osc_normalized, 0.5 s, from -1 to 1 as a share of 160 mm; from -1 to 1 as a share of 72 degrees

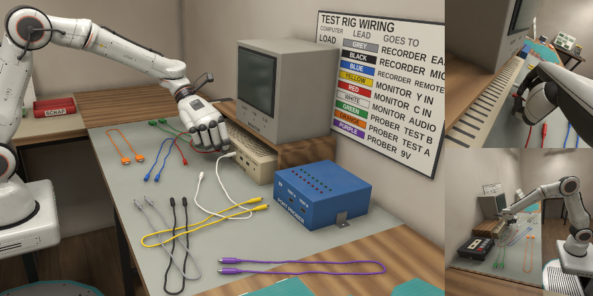R 676 -122 34, 26 -15 -95, 2 -99 16, 0, tips 25 53 154, 27 78 156, 9 64 88, -14 61 79, -31 59 72. Base. Camera 223 -1093 519, 39 83 -40, 90 -43 0

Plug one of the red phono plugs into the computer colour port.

[0.040, -0.005, 0.002, 0.000, 0.000, 0.000, 1.00, 0.000, 0.000, 0.000, 0.002, -0.008, -0.008, 0.000, 0.000, 0.000, 0.000, 0.000, 0.000, 0.000, 0.000, 0.000, 0.000, 0.000, 0.000]
